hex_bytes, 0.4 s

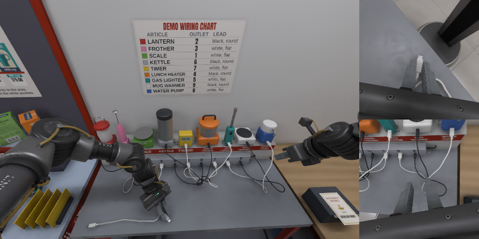R 383 446 381, -15 86 49, 96 0 29, 23. L -58 671 270, 39 82 -42, -74 0 -68, 12. Base. Head -3 36. Camera 693, 0 59 81, 100 0 0

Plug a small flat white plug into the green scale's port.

800800800800800800CAC8987D549E9F680A547FFF800800800800800
